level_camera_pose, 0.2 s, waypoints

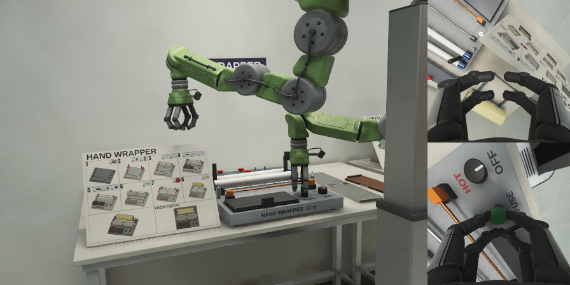R 299 377 1257, 1 100 0, -14 1 -99, 19, tips 18 -18 146, 18 17 146, -18 4 146, -18 -6 146. L -120 151 1270, 0 100 0, -61 0 -80, 14, tips 18 15 131, 18 -15 131, -18 -15 130, -18 15 131. Base. Camera 462, -1 15 99, 100 4 0
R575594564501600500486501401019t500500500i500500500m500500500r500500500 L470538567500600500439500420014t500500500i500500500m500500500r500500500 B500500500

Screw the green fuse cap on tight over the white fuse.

R575594566501600500442501419004t500517493i500475489m500474484r500526485
